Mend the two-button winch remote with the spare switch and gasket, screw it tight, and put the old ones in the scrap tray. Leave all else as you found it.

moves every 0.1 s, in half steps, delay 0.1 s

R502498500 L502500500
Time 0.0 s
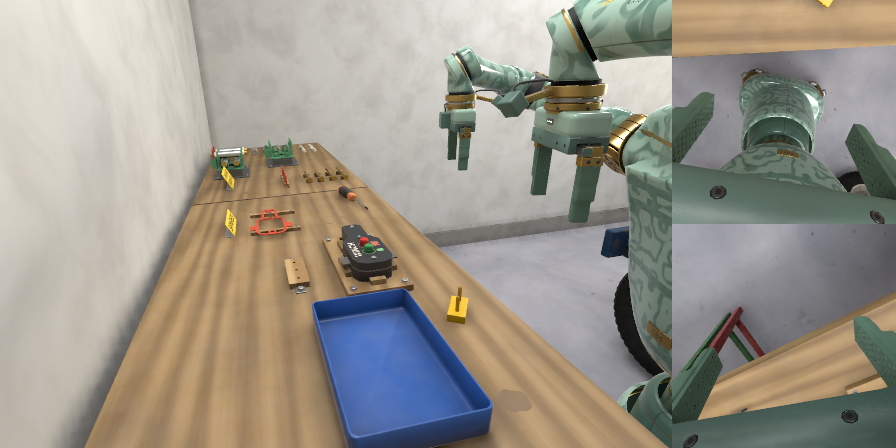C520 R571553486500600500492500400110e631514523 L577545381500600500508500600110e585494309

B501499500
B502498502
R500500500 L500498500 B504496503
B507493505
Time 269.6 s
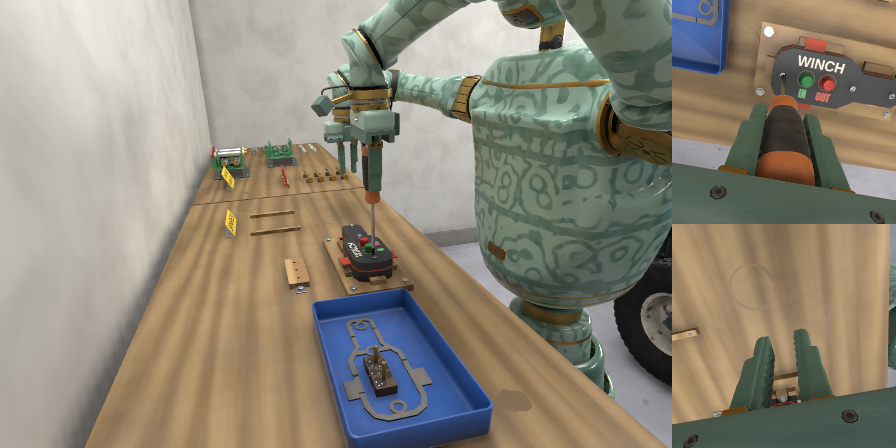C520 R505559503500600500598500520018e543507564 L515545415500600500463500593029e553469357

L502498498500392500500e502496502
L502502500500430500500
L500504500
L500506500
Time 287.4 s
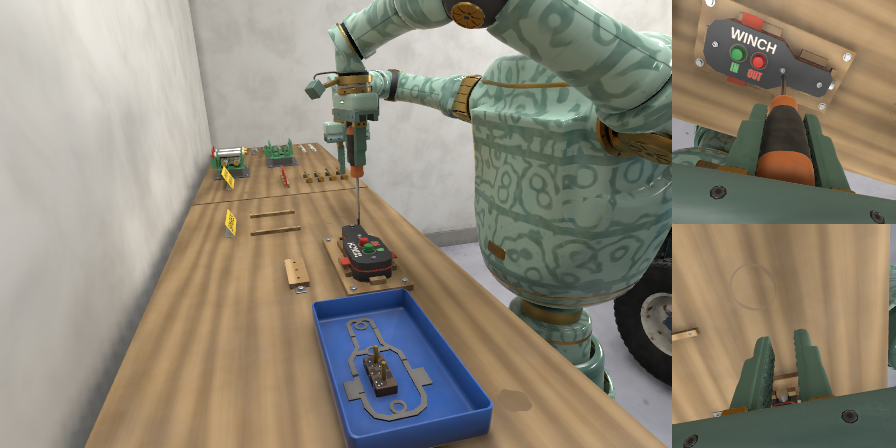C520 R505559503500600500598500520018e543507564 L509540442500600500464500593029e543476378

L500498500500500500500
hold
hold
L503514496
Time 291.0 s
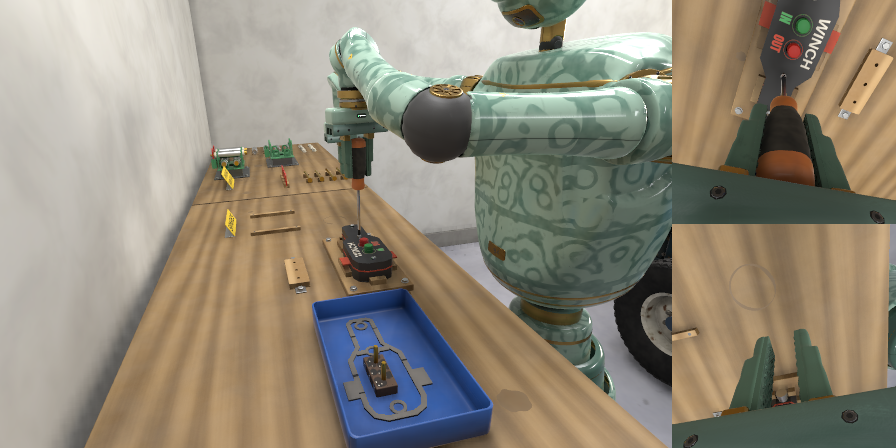C520 R505559503500600500598500520018e543507564 L510545441500600500405500469029e532514375

L504492501500404500500
L502496500500386502500
L502498500500384502500
L502498500500384500500
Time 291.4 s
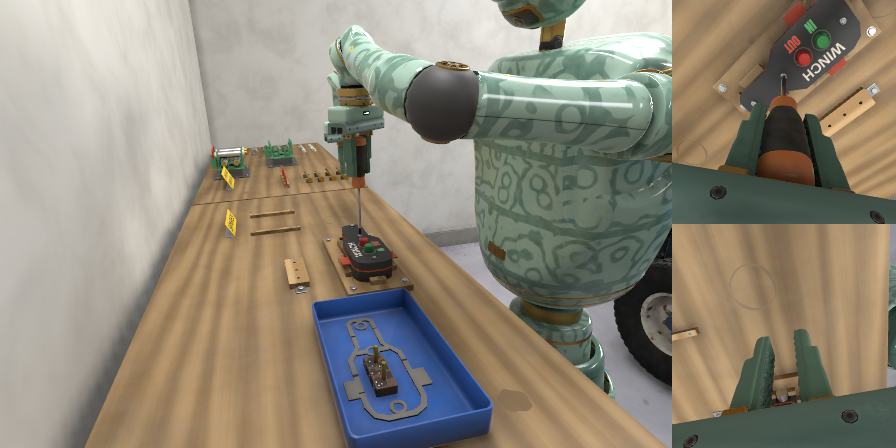C520 R505559503500600500598500520018e543507564 L510544441500600500446500416029e533504373

L502496500500382500500
L502496502500382502500
L502496502500382502500
L502496502500384500500
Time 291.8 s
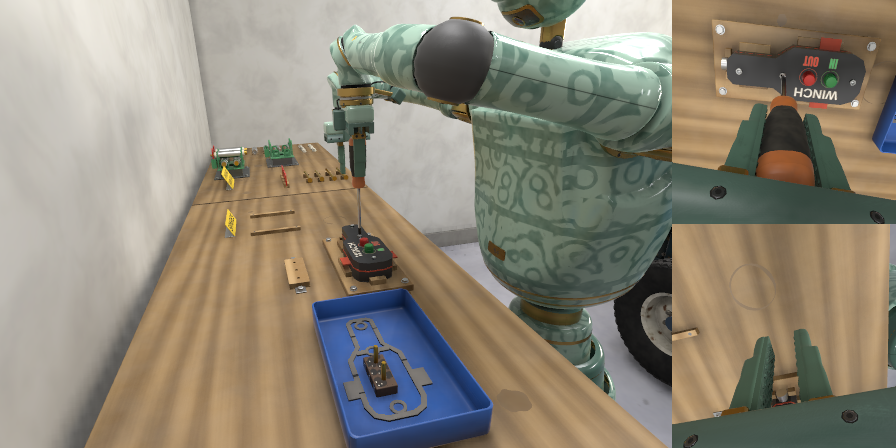C520 R505559503500600500598500520018e543507564 L510544441500600500529500404029e536492373

L502498502500384500500
L500498502500384502500
L500496500500382502500
L500496500500382500500
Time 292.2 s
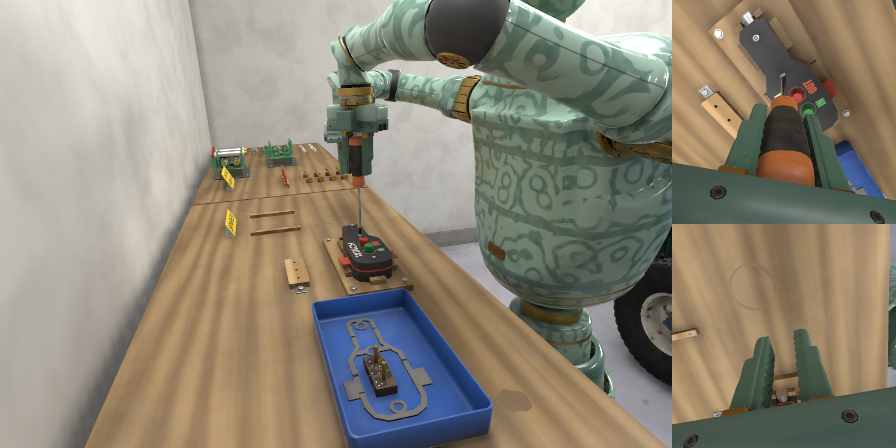C520 R505559503500600500598500520018e543507564 L510544441500600500591500459029e540482375

L500498500500384500500
L500498500500384500500e516470513
L498498500500382502500e507488506
L498498500500382502500e500500500
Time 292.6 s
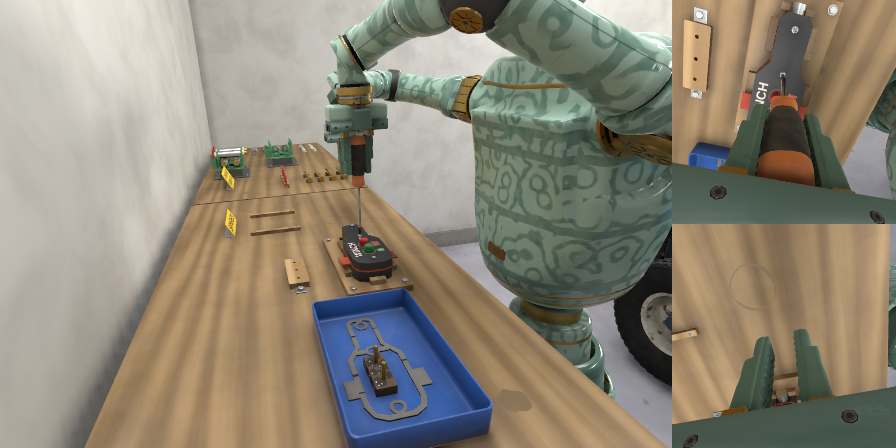C520 R505559503500600500598500520018e543507564 L510544441500600500590500543029e543476378

L500498500500384500500e500500500
L500498498500384500500e500500498
L500500498500384500500e500500498
L500498498500382500500e500500498
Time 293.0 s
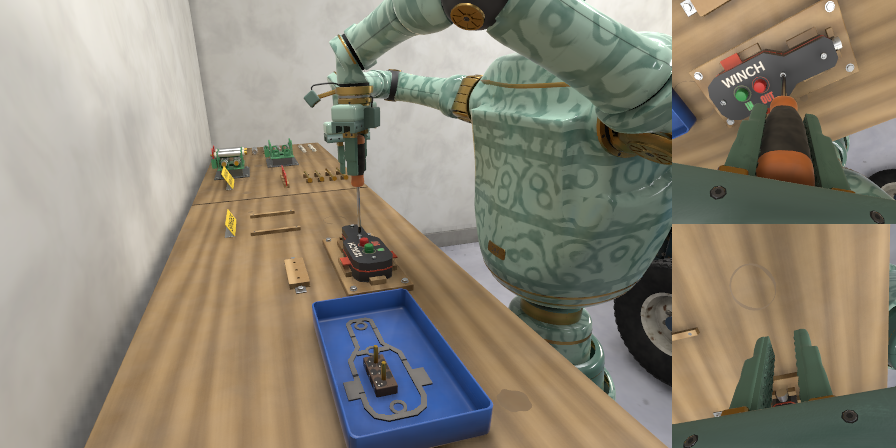C520 R505559503500600500598500520018e543507564 L510544441500600500526500596029e543476378

L500498498500390502500e501500494
L502500498500430502500
L502502500
L502506500500496500500
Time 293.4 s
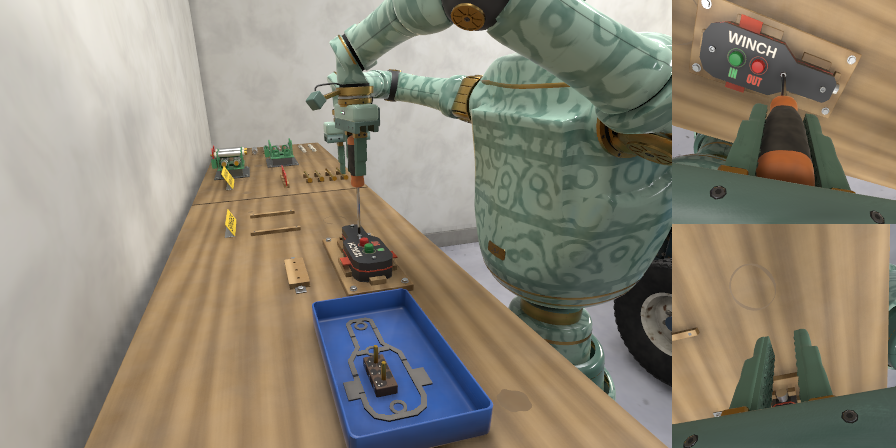C520 R505559503500600500598500520018e543507564 L510544441500600500464500593029e543476378

L500510500
L500508500
L502502500
hold
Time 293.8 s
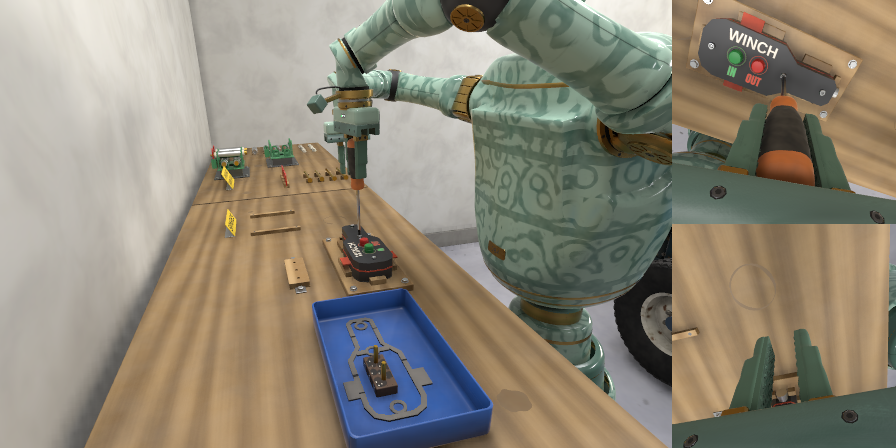C520 R505559503500600500598500520018e543507564 L509546441500600500464500593029e543477378

hold
L500502500500548498500
L500504500500598498500
L500504500500618498500
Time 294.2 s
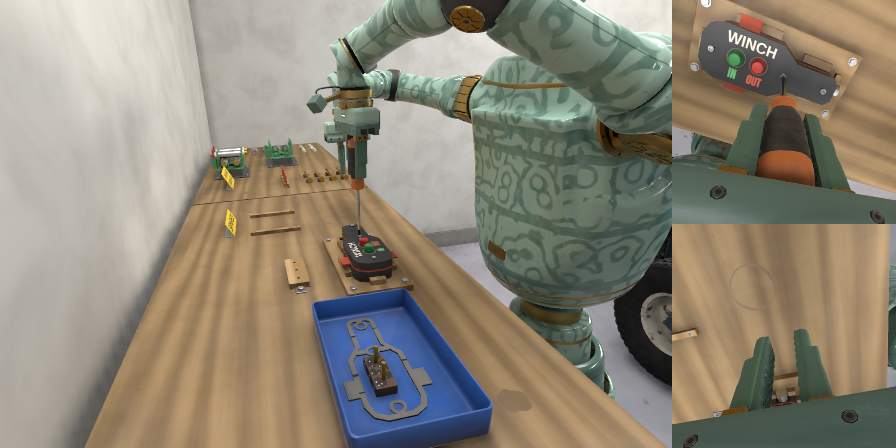C520 R506559503500600500598500520018e543507564 L509546441500600499486501599029e541481376

L502504500502620498500
L502504500500622498500
L504506501500622498500
L504506501500622498500
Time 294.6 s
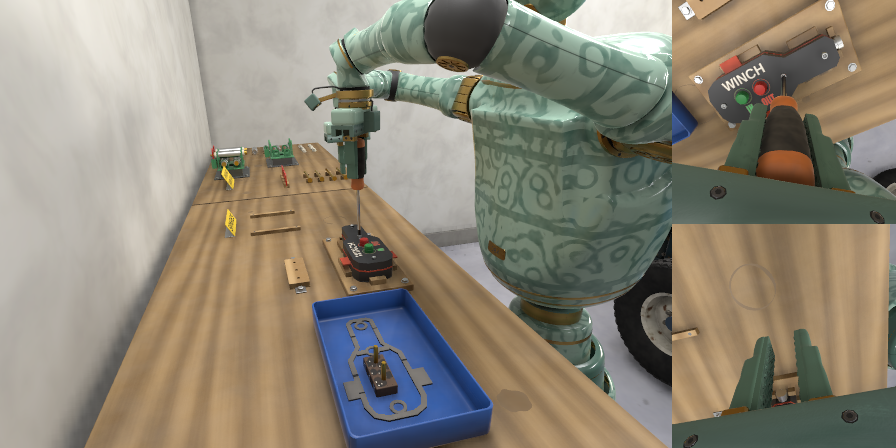C520 R505559503500600500598500520018e543507564 L510545441500600499567501574029e537491374

L504506499500620498500
L504506499500620498500e484562497
L504506499501622496500
L502508498501622496500
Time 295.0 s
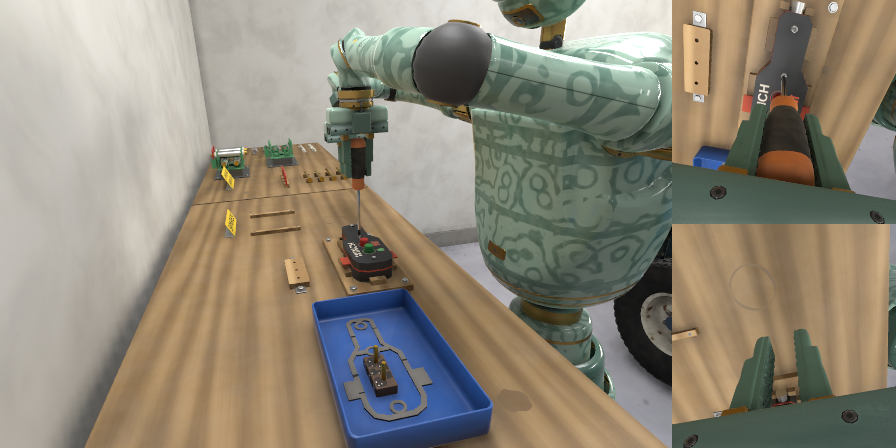C520 R505559503500600500598500520018e543507564 L510545441499600499600501497029e534502373

L504508499501622496500
L504508499500622498500
L504508499500622498500
L503508496501622496500e497532504
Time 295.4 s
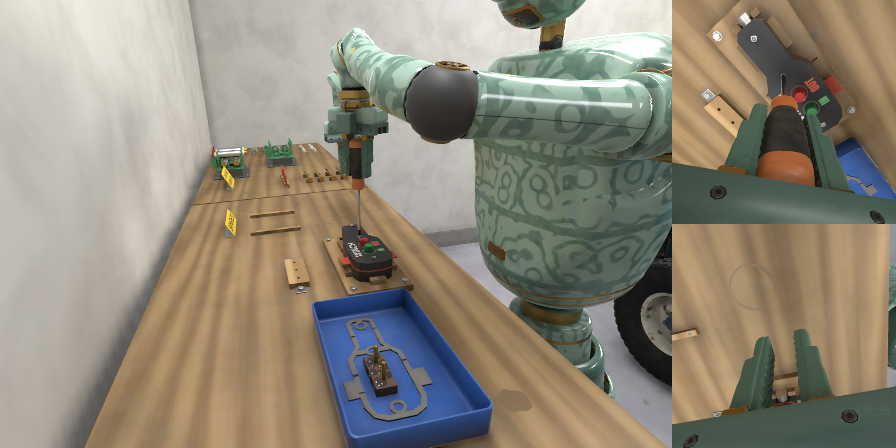C520 R505559503500600500598500520018e543507564 L510545441499600500561501421029e532511375

L503508496501622496500e500518498
L503508496501620496500e501510496
L502508498499620496500e500506500
L500508498498622498500e500504498
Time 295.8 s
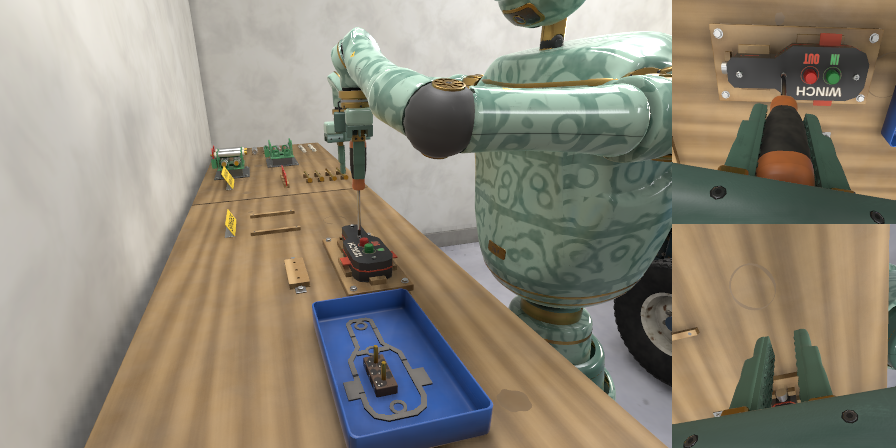C520 R506559503500600500598500520018e543507564 L510545441499600501479501402029e532513374

L500508498498622498500e500506500
L501508496498622498500e500506498
L500506498498612498500e500504498
L500500498498564498500
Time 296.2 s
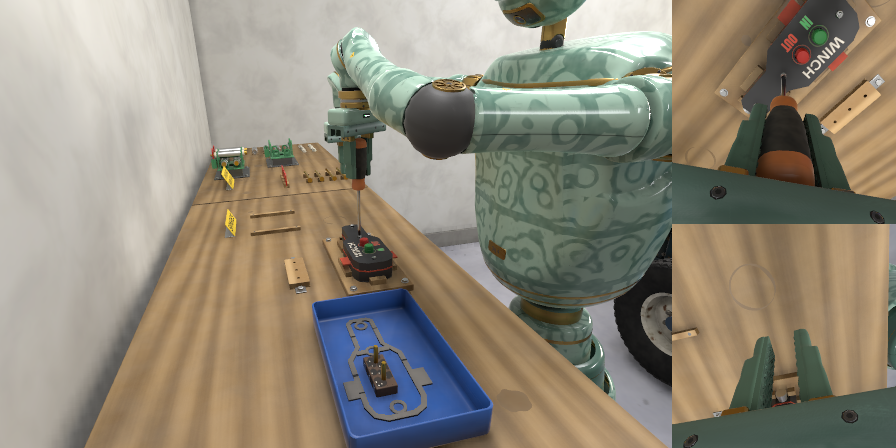C520 R506559503500600500598500520018e543507564 L510545440499600501412499453029e532513374

L500494498498508498500
L502492498498448498500
L504494499498406500500
L504496501500386502500
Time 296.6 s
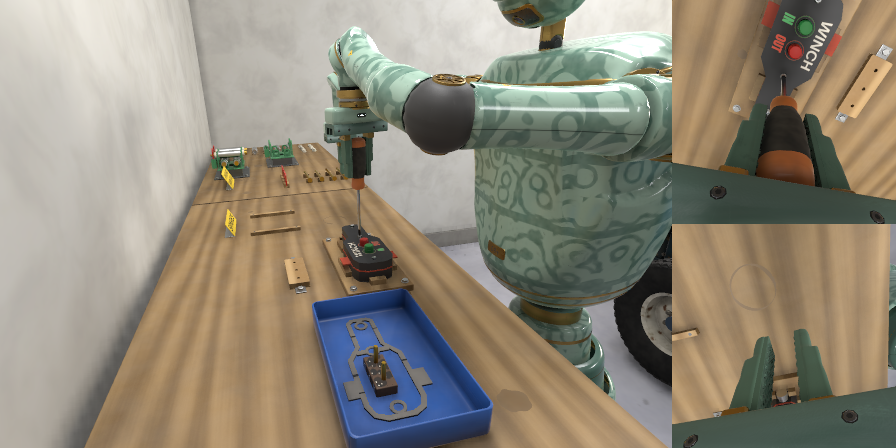C520 R505559503500600500598500520018e543507564 L510545440500600500416500446029e533507374

L502498502500384502500e507456493
L502498500500382502500
L502496500500382500500
L502496502500382500500
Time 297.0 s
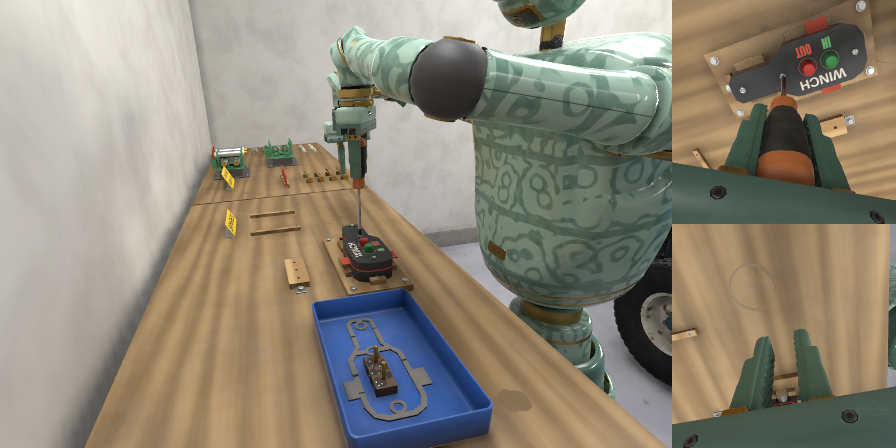C520 R505559503500600500598500520018e543507564 L510545441500600500486500401029e535497372

L502496502500384502500
L502498502500384502500
L500498502500384502500
L500498502500382500500
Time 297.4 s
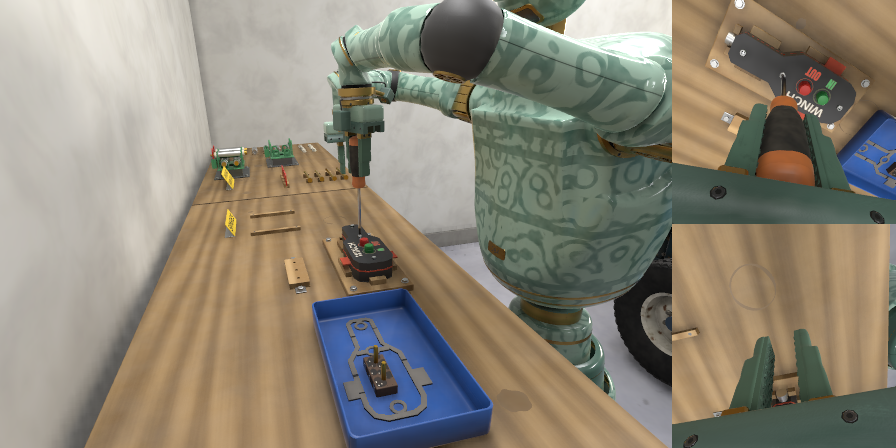C520 R505559503500600500598500520018e543507564 L511545441500600500566500425029e538487374

L500496502500382500500
L500496502500384500500
L500496500500384502500
L498498500500382502500e512478509
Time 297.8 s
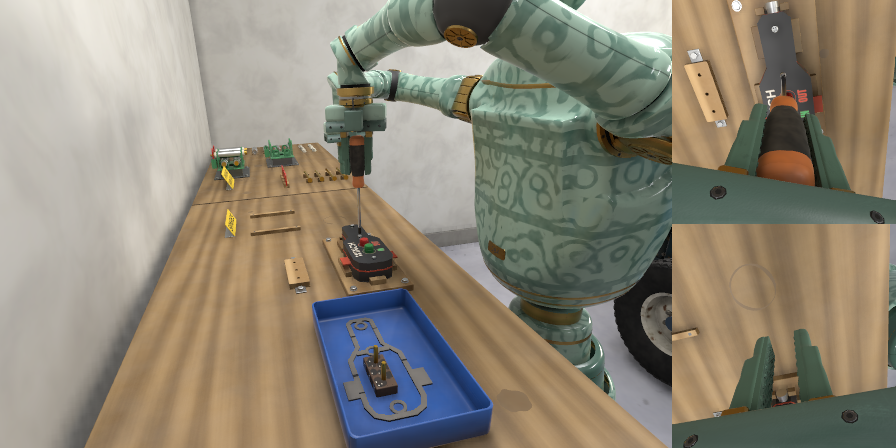C520 R505559503500600500598500520018e543507564 L510544441500600500600500501029e543477378

L498498500500382500500e504494503
L498500498500384500500e500500500
L498498498500384500500e500500498
L500498498500382500500e500500498
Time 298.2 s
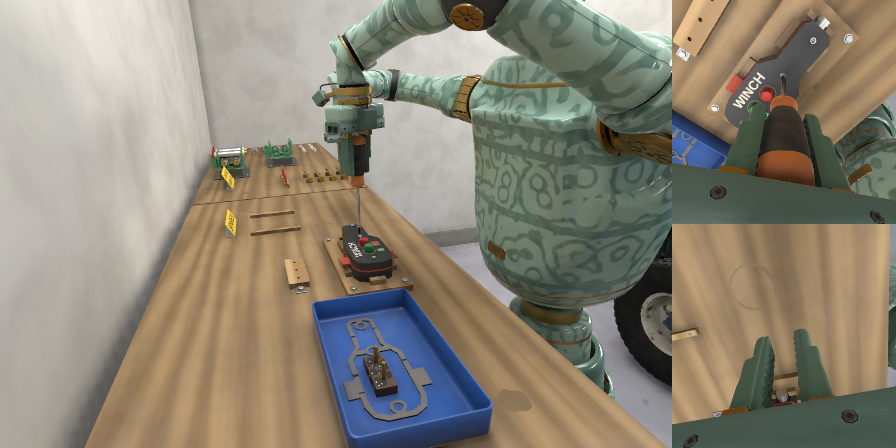C520 R505559503500600500598500520018e543507564 L510545441500600500564500577029e543476378

L500498498500382500500e501500496
L500498498500384502500e498502498
L502500498500392502500e502496500
L502500498500430500500
